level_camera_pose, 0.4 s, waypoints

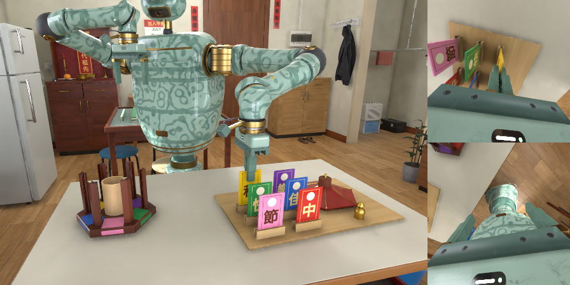R -286 67 1012, 0 100 0, -89 0 45, 110. L 93 292 696, -1 100 0, -28 -1 96, 3. Base. Camera 403, 0 28 96, 100 0 0
R428517503500600500411500545110 L523573424499600500472499596003 B500500500

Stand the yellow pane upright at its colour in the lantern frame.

L514556424499600500459500591000
